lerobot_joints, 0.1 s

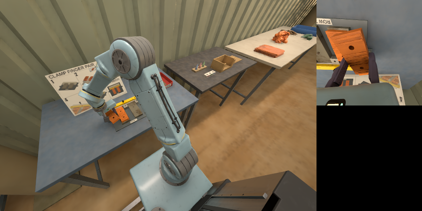R joints -6 29 26 109 -31 54 11, 482 203 107, -1 0 -100, -27 96 0, 49. Torso joints 502. Base. Camera 5 142 636, 55 -36 -76, -55 -84 0
{"j1.pos": -6.0, "j2.pos": 29.2, "j3.pos": 26.2, "j4.pos": 109.3, "j5.pos": -31.2, "j6.pos": 53.6, "j7.pos": 11.3, "grip.pos": 68, "t1.pos": 501.9, "forward.pos": 0.0, "left.pos": 0.0, "turn_left.pos": 0.0}

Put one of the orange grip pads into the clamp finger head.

{"j1.pos": -0.3, "j2.pos": 27.7, "j3.pos": 24.6, "j4.pos": 111.7, "j5.pos": -29.3, "j6.pos": 51.9, "j7.pos": 9.2, "grip.pos": 55, "t1.pos": 502.0, "forward.pos": 0.0, "left.pos": -0.1, "turn_left.pos": 0.0}
